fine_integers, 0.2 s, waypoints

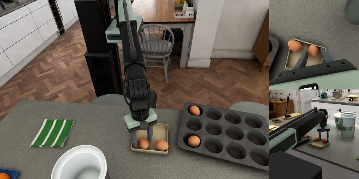R 276 -890 955, 3 -9 -100, -87 -50 2, 53. Camera 347 -1276 1571, -16 74 -65, 99 16 -7
27585,-89004,95491,26597,-15381,1123,5343

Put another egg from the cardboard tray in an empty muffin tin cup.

27585,-89004,95489,26602,-15381,1129,5043
